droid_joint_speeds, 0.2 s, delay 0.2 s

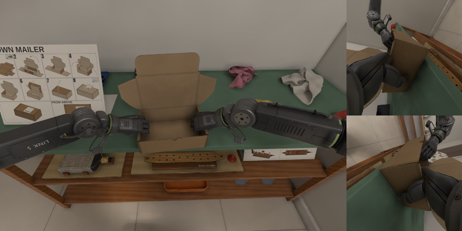R joints 76 54 -91 110 82 -34 -49, 522 -115 19, 50 4 -86, -5 100 2, 4, tips 11 28 104, 18 44 103, 4 45 104, -11 46 101, -23 47 91. L joints 67 58 -82 114 -98 30 132, 506 109 27, 50 -15 -85, 1 99 -16, 12, tips 11 -33 102, 18 -63 105, 3 -52 105, -11 -55 102, -23 -58 91. Torso joints 597. Base. Head -2 45. Camera 132 -3 489, 70 -2 -71, -3 -100 0

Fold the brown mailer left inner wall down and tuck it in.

[0.00, -0.01, 0.00, -0.01, 0.02, 0.00, -0.01, 1.00, 0.000, 0.000, 0.000, 0.000, 0.000, 0.000, 0.000, 0.000, 0.000, 0.000, 0.000, 0.000, 0.000, 0.000, 0.000, 0.03, -0.05, -0.02, 0.02, -0.33, 0.09, 0.33, 1.00, 0.002, 0.005, 0.003, 0.000, 0.000, 0.000, 0.000, 0.007, 0.000, 0.000, 0.000, 0.000, 0.000, 0.000, 0.000, -0.001, 0.000, 0.000, 0.00, 0.00, 0.00]
